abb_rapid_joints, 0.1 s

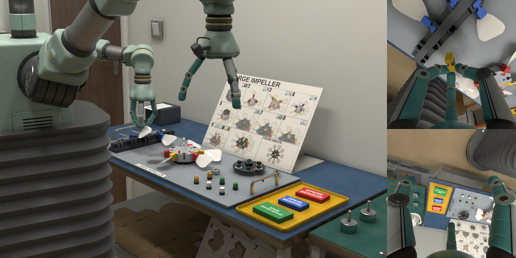R joints -17 133 25 111 -79 93 95, 389 -347 342, 0 0 -100, 0 100 0, 142, tips 0 -82 147, 71 41 147, -71 41 147. L joints 90 57 -96 110 -119 100 23, 446 290 110, -5 -5 -100, 100 2 -5, 7, tips 0 16 147, 9 -7 146, -6 -4 144. Torso joints 356. Base. Camera -177 -1342 584, 43 86 -27, 89 -45 0
T_ROB_R: MoveAbsJ [-16.7,132.6,24.8,111.1,-79.0,93.5,94.8], vmax, fine, tool0;
T_ROB_R: g_MoveTo 142.1;
T_ROB_R: Set_thumb [0.0,-81.8,146.7];
T_ROB_R: Set_index [70.7,40.8,146.7];
T_ROB_R: Set_middle [-70.7,40.8,146.7];
T_ROB_L: MoveAbsJ [90.1,56.9,-96.3,110.2,-119.0,99.9,23.3], vmax, fine, tool0;
T_ROB_L: g_MoveTo 7.0;
T_ROB_L: Set_thumb [0.0,15.9,146.5];
T_ROB_L: Set_index [8.9,-7.3,145.6];
T_ROB_L: Set_middle [-5.6,-4.2,143.7];
Set_torso [355.8];
Set_base [0.0,0.0,0.0];

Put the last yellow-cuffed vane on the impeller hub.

T_ROB_L: MoveAbsJ [94.1,50.2,-101.8,103.1,-114.4,99.6,-14.3], vmax, fine, tool0;
T_ROB_L: g_MoveTo 0.2;
T_ROB_L: Set_thumb [1.0,-1.1,136.5];
T_ROB_L: Set_index [-2.1,8.7,134.6];
T_ROB_L: Set_middle [-3.6,0.8,141.7];
